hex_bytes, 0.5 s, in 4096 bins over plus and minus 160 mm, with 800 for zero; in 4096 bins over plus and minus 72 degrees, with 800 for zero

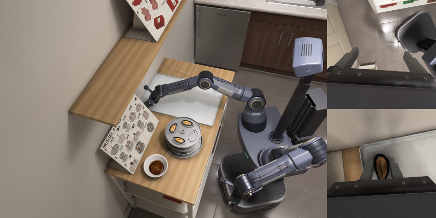R -259 1473 1128, -50 83 26, 46 0 89, 36. L 228 1322 382, -7 100 5, 57 0 82, 110. Base. Camera 1503, -8 81 58, 100 10 0

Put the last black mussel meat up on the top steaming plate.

8AD80870C800800800B55800800800800800800000800800800
